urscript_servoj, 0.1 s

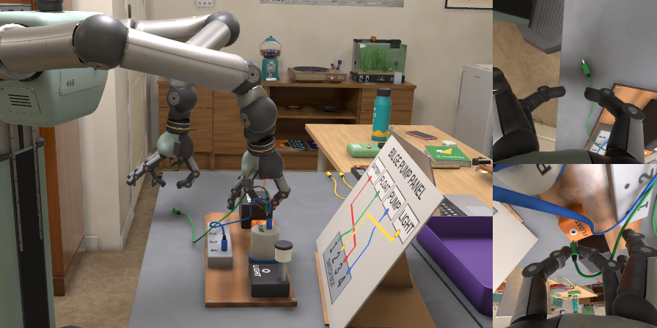R joints 102 24 -116 70 -55 29 -33, 661 -111 104, 2 35 -94, -100 5 0, 5, tips 0 -14 144, 23 78 145, 0 9 145, -23 78 145. L joints 100 13 -105 114 -70 9 35, 382 -9 76, -11 -5 -99, 90 41 -13, 26, tips 0 23 129, 23 -103 129, 0 -21 131, -23 -102 129. Torso joints 696. Base. Camera 953 -1317 551, -26 92 -28, 96 28 3
servoj([1.7769, 0.4171, -2.0312, 1.2274, -0.9661, 0.5138, -0.5825]) # right
rq_move(244) # right
set_thumb([0.000, -0.014, 0.144]) # right
set_index([0.023, 0.078, 0.145]) # right
set_middle([0.000, 0.009, 0.145]) # right
set_ring([-0.023, 0.078, 0.145]) # right
servoj([1.7408, 0.2241, -1.8388, 1.9842, -1.2203, 0.1589, 0.6116]) # left
rq_move(202) # left
set_thumb([0.000, 0.023, 0.129]) # left
set_index([0.023, -0.103, 0.129]) # left
set_middle([0.000, -0.021, 0.131]) # left
set_ring([-0.023, -0.102, 0.129]) # left
set_torso([0.696])
set_base([0.000, 0.000, 0.0000])

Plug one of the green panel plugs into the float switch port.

servoj([1.7771, 0.4181, -2.0308, 1.2289, -0.9658, 0.5128, -0.5822]) # right
rq_move(255) # right
set_thumb([0.000, 0.015, 0.126]) # right
set_middle([0.000, -0.032, 0.113]) # right
servoj([1.7313, 0.2236, -1.8446, 1.9829, -1.2147, 0.1476, 0.6067]) # left
set_base([0.000, 0.000, 0.0001])
